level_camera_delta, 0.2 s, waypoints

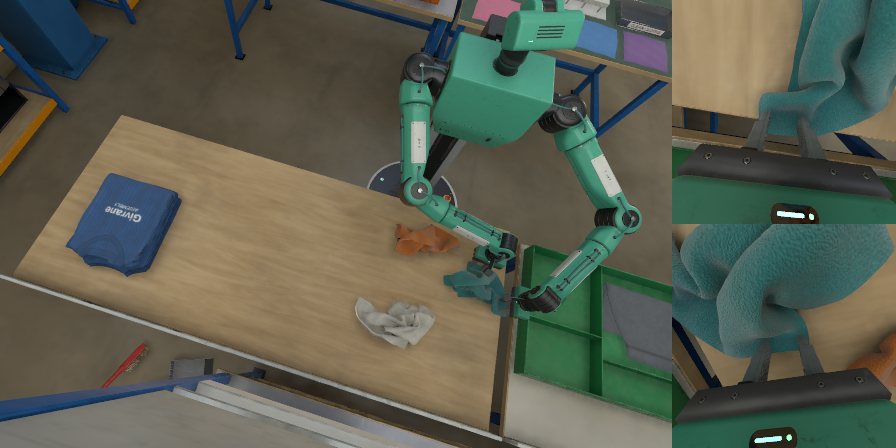R 671 1301 359, -3 100 -9, -93 1 36, 37. L 745 1298 201, -14 99 4, 27 0 96, 37. Base. Camera 2123, 7 93 37, 100 -8 0

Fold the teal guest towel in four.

R501500500 L501500500499500500500 B500500500
